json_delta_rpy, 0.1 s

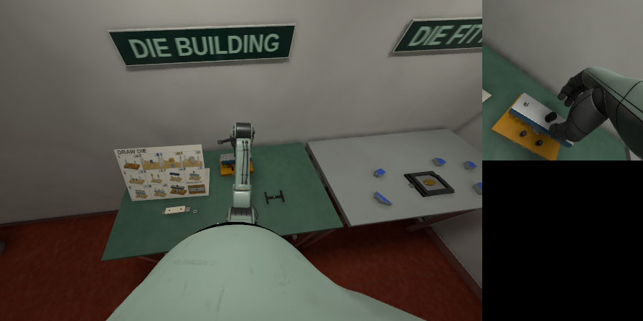R 710 -39 179, -1 0 -100, 100 4 -1, 53, tips 19 19 149, 30 94 151, 8 88 149, -13 48 80. Base. Head -6 52. Camera 105 -8 846, 61 -6 -79, -10 -99 0

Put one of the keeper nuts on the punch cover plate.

{"arm": {"grip": 0.62, "thumb": {"thumb_x": -0.1, "thumb_y": -9.1, "thumb_z": -1.5}, "index": {"index_x": -4.4, "index_y": 10.1, "index_z": -2.3}, "middle": {"middle_x": 0.8, "middle_y": -10.3, "middle_z": -22.8}}}
